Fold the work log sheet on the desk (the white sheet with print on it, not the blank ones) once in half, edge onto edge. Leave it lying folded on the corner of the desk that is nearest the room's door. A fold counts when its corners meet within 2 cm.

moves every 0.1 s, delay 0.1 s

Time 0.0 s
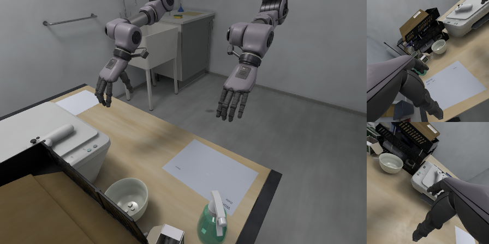C538 R438594415500600500441500419096t515488623i526605624m505606625r484606622l460602603e474526511 L536589388500600500559500581096t515512623i526395624m505394625r484394622l460398603e589534479

hold
Lt507496501i500497499m500499500
Lt537474501i501491496m500491499r500496499
Lt558443487i503475486m500478495r499486495l499495497
Lt552417467i504468477m500461482r497472485l498490493
Lt513410453i503471477m500464479r497469480l496483486
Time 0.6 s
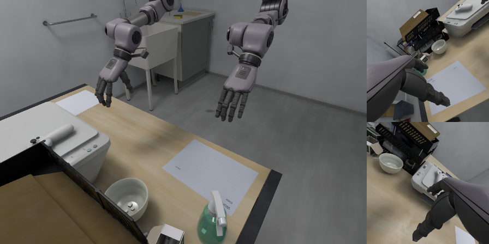C538 R438594414500600500441500419096t515488623i526605624m505606625r484606622l460602603e474526511 L536589388500600500559500581090t549491624i527386621m505384624r483389620l460397603e589534479

Lt487435462i502482482m500480487l496483484
Li501492491m500490491r499487488l498490489
Lt486489495l499496495
Lt492495498m500496496
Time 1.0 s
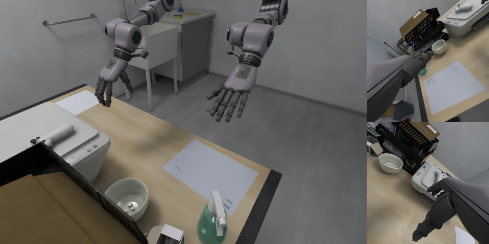C538 R438594414500600500441500420096t515488623i526605624m505606625r484606622l460602603e474526511 L536589388500600500559500581031t564401577i530359600m505350606r480358601l456379587e589534479

Rt507504501i500503499m500501500 Ll500499499
Rt537527501i501509496m500509499r500504499
Rt558557487i503525486m500522495r499514495l499505497
Rt552583467i504532477m500539482r497528485l498510493 Lt500500499
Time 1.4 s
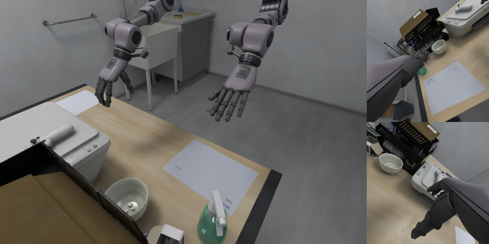C538 R438594414500600500441500420096t525493625i526608623m505608625r484607622l460602603e474526511 L536589388500600500559500581028t557397575i530360601m505346602r480355597l456378585e589534479

Rt513590453i503529477m500536479r497531480l496517486
Rt487564462i502518482m500524483r498522483l496517484 Lt499500500
Rt479534480i501508491m500510491r499511490l498510489
Rt487511495r499506494l499504495
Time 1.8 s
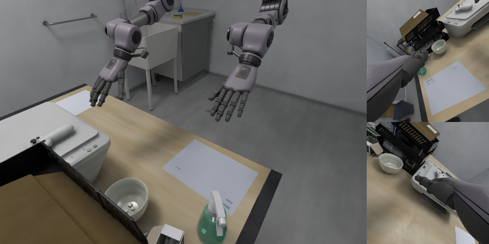C538 R438594414500600500441500420039t572591581i530639602m505650605r481639603l457618591e474526511 L536589388500600500559500581028t556396574i530360601m505346602r480355597l456378585e589534479

Rt491506498
R494502505499502502500t495503499r500502498l500501499 L498502501501502499500
R485505513497505505500 L494504501503506498500
R475509523495507509500t501500499 L489507503504510498500
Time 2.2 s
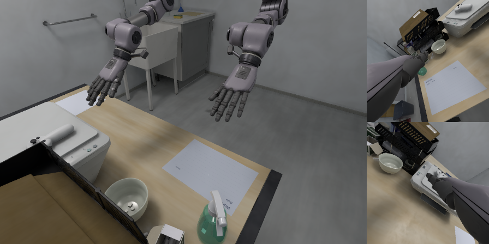C538 R437594415499600500440499420028t557603575i530640601m505653602r480645597l456622586e474526512 L536589388501600500560499580028t555396574i530360601m505346602r480355597l456378585e589534478

R468510530494509513500 L485508504505513498500
R465508536492509515500t501500500 L483507505506516498500
R466504537491508515500t499501500 L482505504505516499500
R468501540490506516500 L482504504505516500500
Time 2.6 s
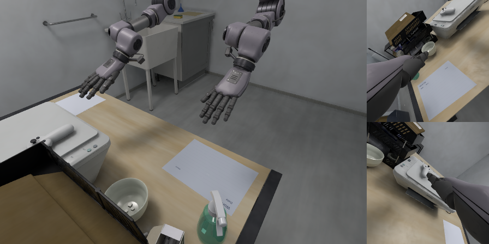C538 R424597426482598492433482429028t558603574i530640601m505653602r480645597l456622585e475531523 L531592390505600507573492568028t555396574i530360601m505346602r480355597l456378585e584535474

R472497541489503516500t500499500 L482503506505516501500
R478493541489500516500t499500500 L482501505504517501500
R483489541489497516500 L481500505503517502500
R490487541489493515500 L481498504503516503500
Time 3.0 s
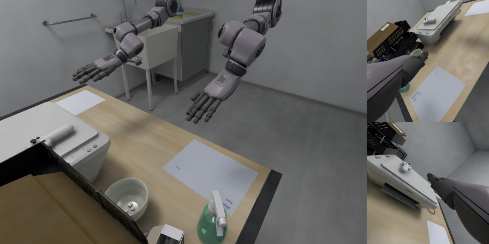C538 R411596442460589478436456437028t556603574i530640601m505653602r480645597l456622585e478535540 L523593392506599512587488548028t555396574i530360601m505346602r480355597l456378585e578534468

R498485540490489513500 L482497505503516504500
R507484537492486511500 L482496505502516504500
R513484534493484509500 L481495505502516505500
R520486533495482506500 L481494505501516505500
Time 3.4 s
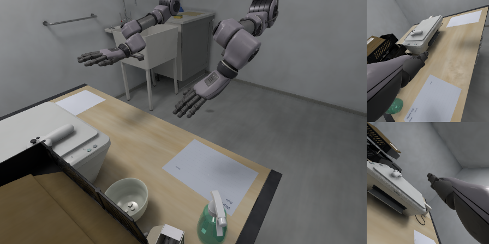C538 R409589458449576460455437437028t555604574i530640601m505653602r480645597l456622585e480536560 L516592394505599514596492525028t555396574i530360601m505346602r480355597l456378585e572533463

R525487531497481504500 L482493505501516506500
R524490525498484502500e504490536 L485493504501513505500
R517494516499489500500e514494517 L490495502501509504500
R511497509501493499500e514497507 L495497501500506502500
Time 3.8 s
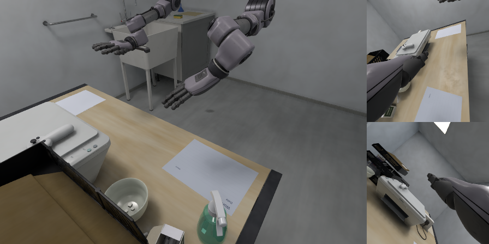C538 R419584470456570444476431432028t555604574i530640601m505653602r480645597l456622585e481532578 L508590397501599515600499503028t555396574i530360601m505346602r480355597l456378585e568532458

R510498509501494499500e508496508 L495497501500505502500
R510498510501495500500e501496512 L494497502500504502500
R509498509501495500500 L494497501500504502500
R512497510501493500500 L494497501500505503500
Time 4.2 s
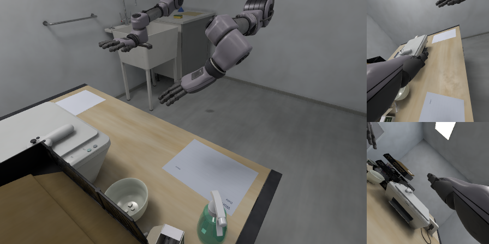C538 R423582474463571441482432429028t555604574i530640601m505653602r480645597l456622585e485530582 L505588397499599515600502495028t555396574i530360601m505346602r480355597l456378585e566531457

R520497517503489498500 L490495502500509505500
R529496526505485497500 L486491504500513507500
R534496530507483496500 L484489505500515508500
R533497531509483495500 L483488505499514508500
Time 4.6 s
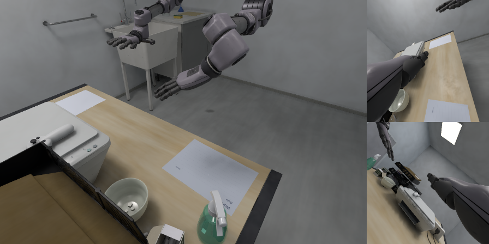C538 R432581481473575439492435424028t555604574i530640601m505653602r480645597l456622585e485526591 L501586398494599515598509483028t555396574i530360601m505346602r480355597l456378585e563530454

R534497533511483494500 L483487504499514509500
R533497534511485494500 L484487504499514510500
R532497534512486494500 L484486504499514510500
R529498534513487494500 L485486504498513509500
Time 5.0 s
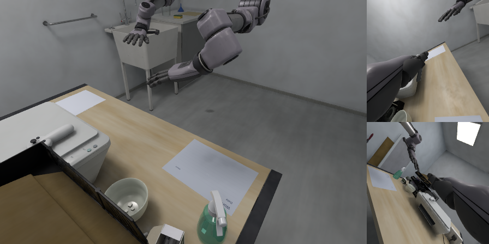C538 R447580495493584447506447415028t555604574i530640601m505653602r480645597l456622585e486518604 L494581400484597516590521463028t555396574i530360601m505346602r480355597l456378585e559528450

R524497530512490495500 L487488503498511509500
R518497524510493496500 L491491502499509507500
R510498513506496497500 L495495501500505504500
R503500505502498499500
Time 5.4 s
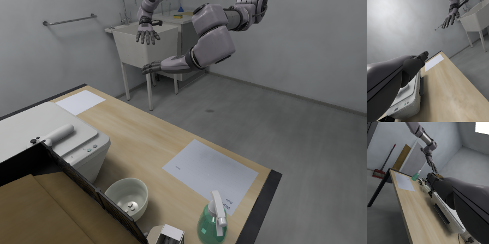C538 R458579508506592462516461409028t555604574i530640601m505653602r480645597l456622585e485511612 L488576401475595517580530448028t555396574i530360601m505346602r480355597l456378585e556526447

L500500500
hold
hold
B500505500
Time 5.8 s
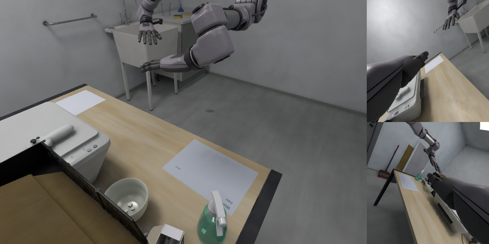C538 R459579510507593463518463409028t555604574i530640601m505653602r480645597l456622585e485510613 L488575402474595517579531447028t555396574i530360601m505346602r480355597l456378585e555525447

B500515500
Li500497496 B500527500
R502500498 B500537500
B500546501
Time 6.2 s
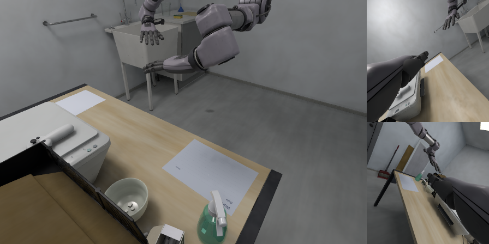C538 R463579507507593463518463409028t555604574i530640601m505653602r480645597l456622585e489510610 L492575399474595517579531447028t555396574i530360601m505346602r480355597l456378585e560525444

B500555501
B500562500
B500566500
B500568501
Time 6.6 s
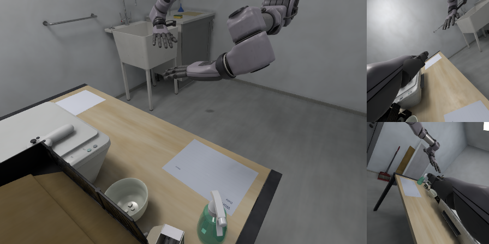C538 R481579493507593463518463409028t555604574i530640601m505653602r480645597l456622585e507510597 L510575385474595517579531447028t555396574i530360601m505346602r480355597l456378585e577525431

Ri500503496 B500571501
B500571500
B500569500
B500563501
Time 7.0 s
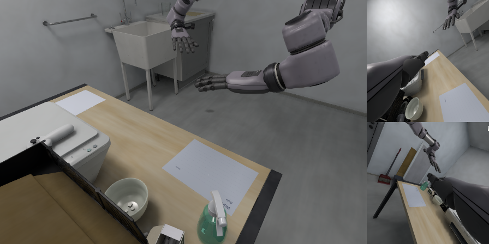C538 R504579476507593463518463409028t555604574i530640601m505653602r480645597l456622585e530510580 L534575368474595517579531447028t555396574i530360601m505346602r480355597l456378585e601525414

B500558501
B500550500
B500542500
B500533500
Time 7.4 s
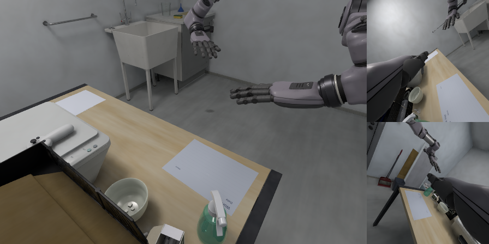C538 R524579461507593463518463409028t555604574i530640601m505653602r480645597l456622585e550510565 L554575353474595517579531447028t555396574i530360601m505346602r480355597l456378585e621525399

B500522500
B500510500
hold
hold
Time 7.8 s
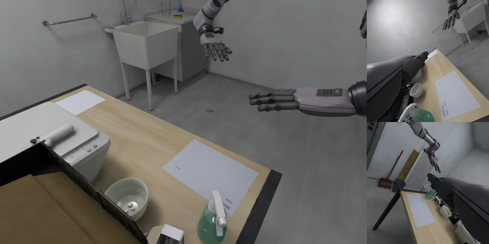C538 R532579455507593463518463409028t555604574i530640601m505653602r480645597l456622585e558510559 L562575348474595517579531447028t555396574i530359601m505346602r480355597l456378585e629525393

hold
hold
hold
R500501500 L500501500
R500505500e500505500 L500505500e500505500
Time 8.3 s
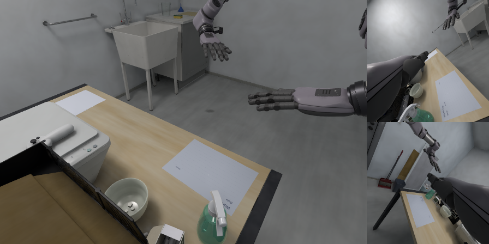C538 R532579456507593463518463409028t555604574i530640601m505653602r480645597l456622585e558510559 L562575348474595517579531447028t555396574i530359600m505346602r480355597l456378585e629525393

R500509500e500510500 L500509500e500510500
R500514500e500515500 L500514500e500515500
R500517500e500518500 L500517500e500518500
R500522500e500521500 L500522500e500521500
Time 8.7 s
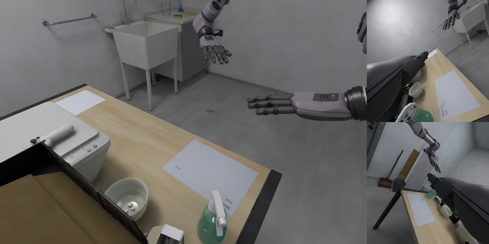C538 R532583456507593463518463409028t555604574i530641601m505653602r480645597l456622585e558513559 L562579348474595517579531447028t555396574i530359600m505346602r480355597l456378585e629529393

R500525500e501523499 L500525500e499521500
R500528500e501524497 L500528500e499521499
R500523500e501522499 L500524500e499521500
R500521500e500521500 L500521500e500522500
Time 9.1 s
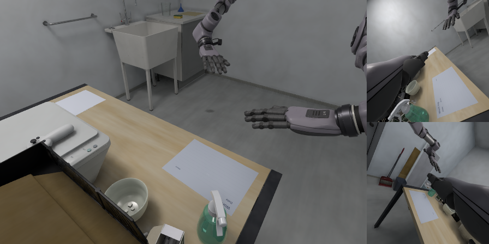C538 R532593456507593463518463409028t555604574i530641601m505653602r480645597l456622585e558523558 L562589348474595517579531447028t555396574i530359600m505346602r480355597l456378585e629538393

R500520500e500521501 L500520500e500522500
R500521500e500522500 L500521500e500522500
R500522500e500522500 L500522500e500522500
R500522500e500522500 L500522500e500522500
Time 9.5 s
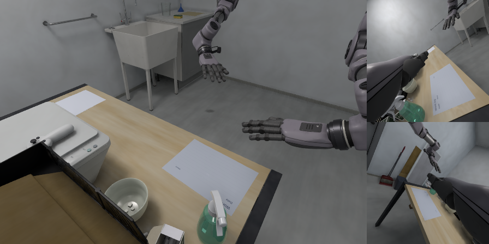C538 R532602456507593463518463409028t555604574i530641600m505653602r480645597l456622585e558532558 L562598348474595517579531447028t555396574i530359600m505346602r480355597l456378585e629547393

R500521500e500522500 L500522500e500521500
R500521500e500521500 L500521500e500521500
R500520500e500521500 L500520500e501521500
R500521500e500521500 L500521500e500521500
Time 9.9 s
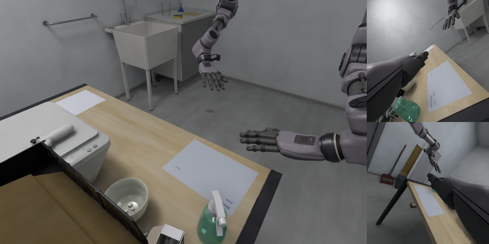C538 R532611456507593463518463409028t555604574i530641600m505653602r480645597l456622585e558541558 L562607348474595517579531447028t555396574i530359600m505346602r480355597l456378585e629556393

R500521500e500521500 L500521500e500522500
R500523500e500522500 L500522500e500522500
R500521500e500521500 L500521500e501522500
R500521500e500521500 L500521500e500521500
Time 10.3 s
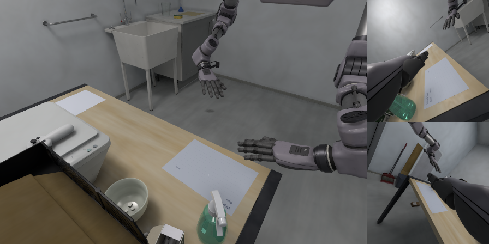C538 R532620456507593463518463409028t555604574i530641600m505653602r480645597l456622585e558550558 L562616348474595517579531447028t555396574i530359600m505346602r480355597l456378585e629565393

R500520500e500521501 L500520500e501522500
R500522500e500522500 L500522500e500522500
R500522500e500522500 L500523500e500522500
R500521500e500521500 L500521500e500522500
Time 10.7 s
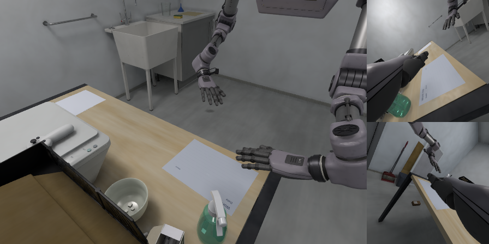C538 R532629456507593463518463409028t555604574i530641600m505653602r480645597l456622585e558559558 L562625348474595517579531447028t555396574i530359600m505346602r480355597l456378585e629574393

R500521500e500522500 L500521500e500522500
R500521500e500522500 L500521500e501522500
R500523500e500522500 L501523500e500522500
R500522500e500522500 L500522500e500522500
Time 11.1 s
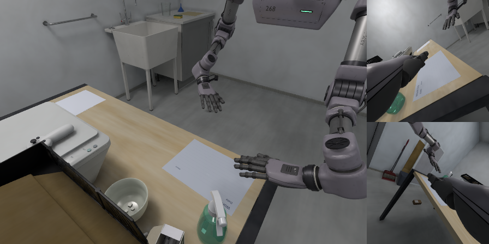C538 R532638456507593463518463409028t555604574i530641600m505653602r480645597l456622585e558568558 L562634348474595517579531447028t555396574i530359600m505346602r480355597l456378585e629583393

R500522500e500522500 L500522500e500522500
R500519500e499520501 L500519500e501522500
R500515500e498518503 L500515500e501522501
R500510500e499513502 L500510500e501516501
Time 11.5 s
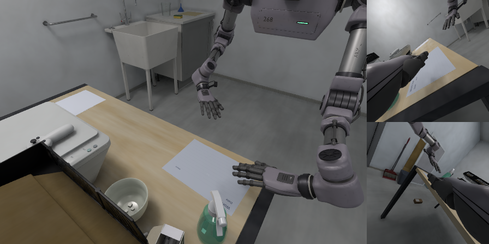C538 R532647456507593463518463409028t555604574i530641600m505653602r480645597l456622585e558577559 L562643348474595517579531447028t555396574i530359600m505346602r480355597l456378585e629592393

R500505500e500506501 L500505500e500507500
hold
hold
hold
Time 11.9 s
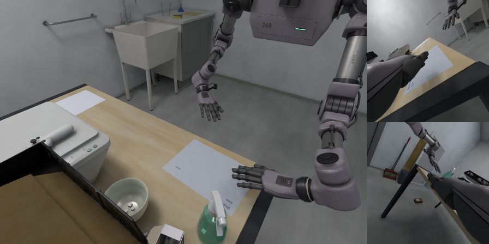C538 R532650456507593463518463409028t555604574i530641600m505653602r480645597l456622585e558581559 L562646348474595517579531447028t555396574i530359600m505346602r480355597l456378585e629596393

hold
R495509502500501500500 L500512499
R490516504 L500523499501500501500
R487519504499502500500 L500527499
R488518503499502500500 L500523499
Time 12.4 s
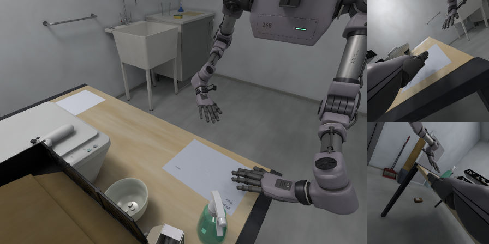C538 R530653456507593463517463409028t555604574i530641600m505653602r480645597l456622585e556581559 L562650348474595518579532447028t555396574i530359600m505346602r480355597l456378585e628595392

R490518501499502500500 L500518499
R492516499500502500500 L501516500
R493514497500502500500 L500514500
R495513496499502500500 L500513500
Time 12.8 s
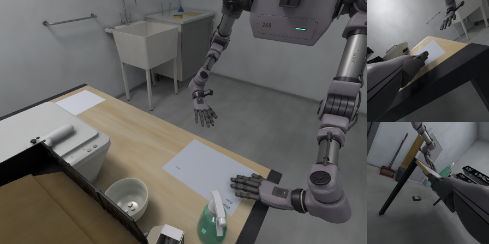C538 R526660457506592462514461409028t555604574i530641600m505653602r480645597l456622585e553583556 L562659347473595518579532447029t555396574i530359600m505346602r480355597l456378585e626593390

R496512495499502500500 L501508503
R496511494500502500500 L504505508i500500499
R496510493500503500500 L506504516i500500499m500502502
R498510492 L509504524i500500498
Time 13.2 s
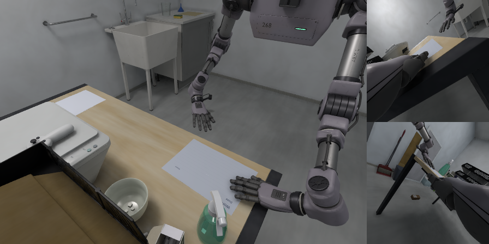C538 R524665454505592461512460409028t555604574i530641600m505653602r480645597l456622585e553587552 L562661348472594519578533448030t555396574i530356597m505345600r480355597l456378585e626593390

R498509491499502500500 L512503531499499499500i500500498m500503503r500501501
R499508490499503500500 L515503537i500500498
R499507488500503500500 L517503544500499499500i500500497m500503504
R500506487500502500500 L518503545500499499500r500501501
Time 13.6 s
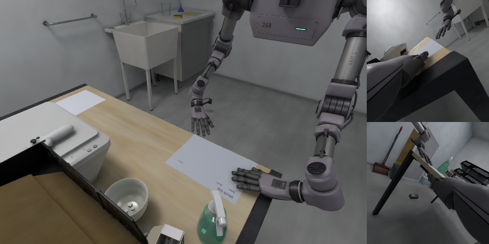C538 R522669450504591460508459409028t555604574i530641600m505653602r480645597l456622585e556591547 L566661359471594518579534449030t555396574i530356596m505345600r480355597l456378585e634601402

R500503492 L512503531i500499496m500504505
R500501498500501500500 L505502513i500500499r500502502
Li500501502m500505506
R500500499 Li500503505m500505506r500502503
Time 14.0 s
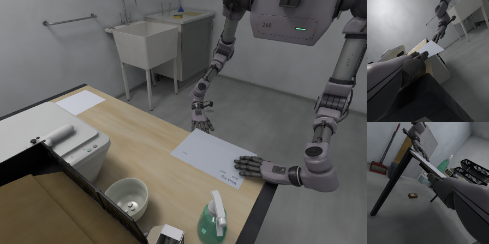C538 R523671447503591460506460409028t555604574i530641600m505653602r480645597l456622585e558593543 L570662371471594518579534450031t555396574i531355593m505345600r480355596l456378585e641605414

Li500502503m500505506
Li500502503m500506506
Li500501502m500506506
R500496501 Lm500506506r500502502
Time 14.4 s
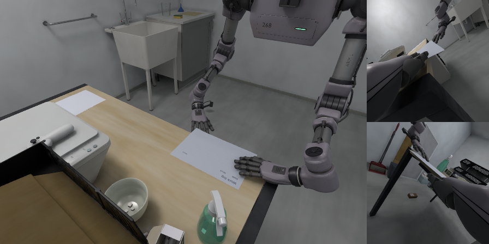C538 R523671447503591460506459409028t555604574i530641600m505653602r480645597l456622585e558593543 L570661371470594518579535450030t555396574i530357596m505345601r480355597l456378585e641605414

R500487501 Li500500501m500506506
R500481501500499500500
R499480501501498500500 Lm500506507
R499483500
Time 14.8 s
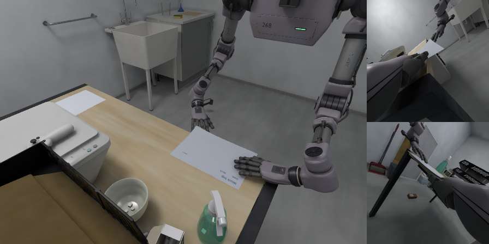C538 R522666447503591460506459409028t555604574i530641600m505653602r480645597l456622585e558592545 L570661371470594518579535450030t555396574i530356596m505346601r480355598l456378585e641605414

R498487500501498500500 Li500501502
R496491499501496500500
R488494495503492501500i500501499 Lm500507507
R480496489504488501500 Li500501501
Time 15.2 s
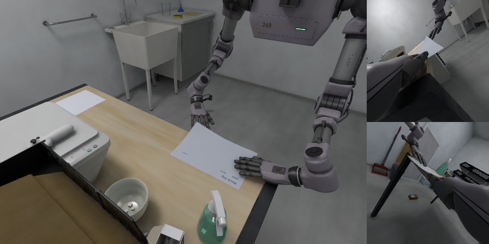C538 R521660447504592461510461408028t555604574i530641600m505653602r480645597l456622585e556591547 L570661371470594518579535450030t555396574i530356597m505346601r480355598l456378585e641605414

R472497483504485501500i500502497 L500503499i500500499
R467496479504483501500i500501498 L499503497499500497500i500501500
R467496477503484501500 L497503494i500502501
R469498476502486500500i500500499 L494503490m500507508
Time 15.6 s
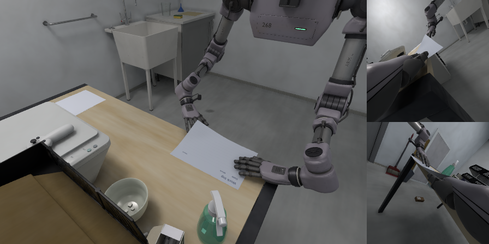C538 R511659441510594468529466410028t555604574i530641600m505653602r480645597l456622585e541595539 L570661371470594518579535449030t555396574i530356596m505346601r480355597l456378585e640605414

R472499476501487500500i500501499 L492504487
R471500474501488500500i500501499 L491505485499500497500i500501502
R470500472501488500500i500501499 L489505483m500508509r500502502
R471499471501489500500i500502498 L488505481499500497500i500502503
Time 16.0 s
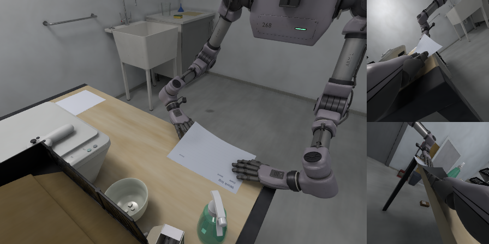C538 R499659431515595472546468417028t555604574i530640601m505653602r480645597l456622585e528599522 L567662366470594518579535449030t555396574i530356595m505345600r480355597l456378585e636603409

R471499470501490501500i500503496 L486505480499501497500i500503504r500503503
R471500470500491501500 L486506478m500508509
R470500469500491500500i500501499 L485506477
R475499473500492500500i500500499 L487506480499500496500i499504505
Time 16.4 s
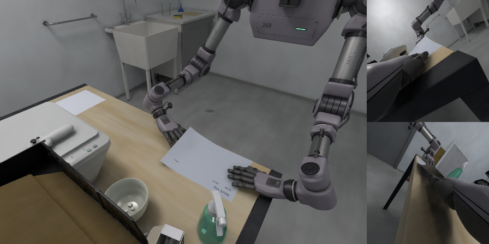C538 R487659419519595475558469425028t555604574i530641600m505653602r480645597l456622585e518598499 L561662358470593519577536447031t555396574i531355595m505345600r480355596l456378585e629599399

R486499484 L492506487r501504504
Ri500501498 Li499505506m500509509
L503506503i499505506m500509509r501504504
Ri500502498
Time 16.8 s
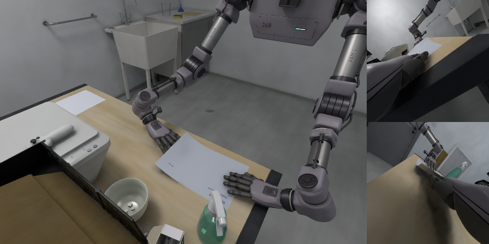C538 R480658411521595477564469429028t555604574i530641599m505653602r480645597l456622585e512594485 L556662352470593520577536447031t555396574i530355595m505345600r480355596l456378585e623593391

Li499505505m500511511r500504505
Lm500511511
Li499506505
R501501502 Lm500511511
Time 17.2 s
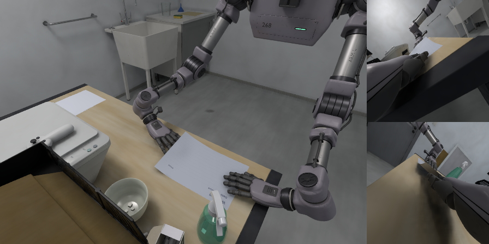C538 R481658411520595477563469429029t555604574i530643597m505653602r480645597l456622585e512594485 L556662352470593520577536447030t555396574i530356596m505346601r480355597l456378585e623593391

Lm500511511
R501501502 Li499505506
hold
hold
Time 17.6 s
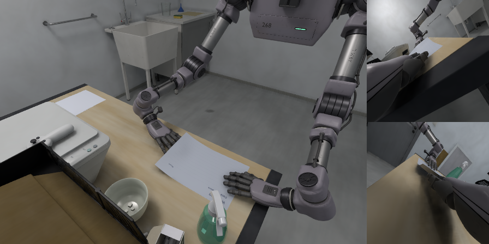C538 R481659412520595477563469429029t555604574i530643597m505653602r480645597l456622585e512594486 L556662352469593520577537448029t555396574i530357596m505346601r480356598l456378585e623594392

Lm500512511
Lr500503504
hold
Lm500512512
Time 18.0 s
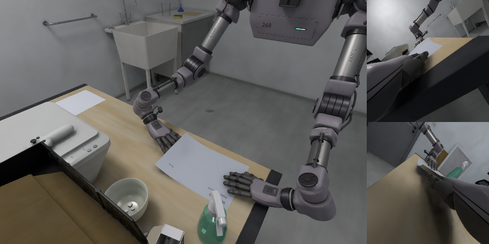C538 R481659412520595477563469429029t555604574i530643597m505653602r480645597l456622585e512594486 L556662352469593520577537447029t555396574i530357597m505347602r480356598l456378585e623593391

Lm500513512r500503503
hold
R508500492500498500500 Lm500512512
R518500478500495500500 Lm500512512
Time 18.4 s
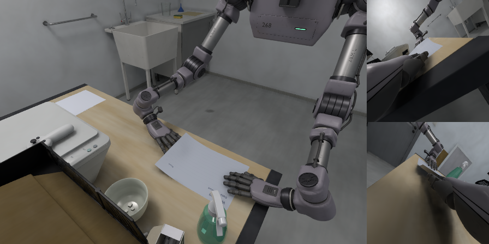C538 R481659412520595477563469429029t555604574i530643597m505653602r480645597l456622585e512594486 L556662352469593520577537447029t555396574i530357597m505347602r480356598l456378585e623593391

R524499470500494500500 Lr500502502
R522498473501495500500 Li499504505
R516495482501496500500 Lm500512512
R510490489500496500500
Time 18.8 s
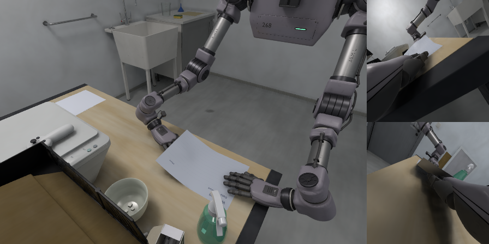C538 R489658402522595478568469434029t555604574i530643597m505653602r480645597l456622585e516595476 L556662352469593520577537447029t555396574i530357597m505347602r480356598l456378585e623593391

R507484493500497500500 Lm500512512
R506480495500498500500
R509478494500498500500
R512478492500498499500 Lr500502502
